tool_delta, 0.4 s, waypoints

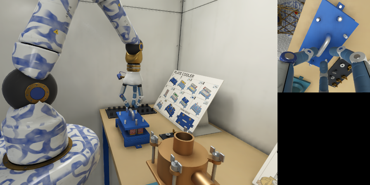R -23 231 689, -2 100 -2, 95 2 32, 28, tips 0 -22 147, 19 11 147, -19 11 147. Base. Camera 1232, 1 25 97, 100 -2 0

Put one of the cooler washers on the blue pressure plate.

R500500492500500500501t500499501i501501500m500500500 B500500500
